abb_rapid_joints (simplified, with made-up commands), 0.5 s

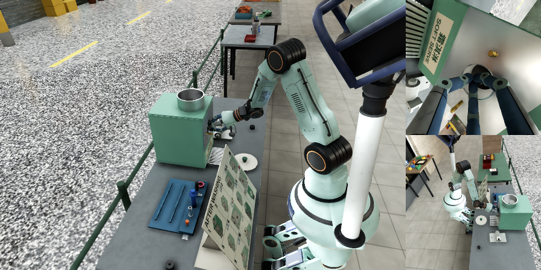R joints 45 25 126 -61 -50 28, 458 -279 948, 85 1 -53, 53 -1 85, 2, tips 0 -10 147, 8 4 147, -7 4 147. Torso joints 242. Base. Camera 208 793 1714, 21 -78 -59, -97 -24 -4
MoveAbsJ [45.5,24.8,126.0,-60.6,-49.6,28.0], v10, fine, tool0;
g_MoveTo 2.1;
Set_thumb [0.0,-10.0,147.0];
Set_index [7.9,3.7,146.7];
Set_middle [-7.4,3.9,146.6];
Set_torso [242.2];
Set_base [0.0,0.0,0.0];

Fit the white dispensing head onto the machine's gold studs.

MoveAbsJ [49.7,23.4,130.7,-62.8,-52.8,25.5], v80, fine, tool0;
g_MoveTo 38.3;
Set_thumb [0.0,-33.0,146.0];
Set_index [28.4,16.7,146.2];
Set_middle [-28.2,16.7,146.2];
Set_base [0.1,0.0,0.0];
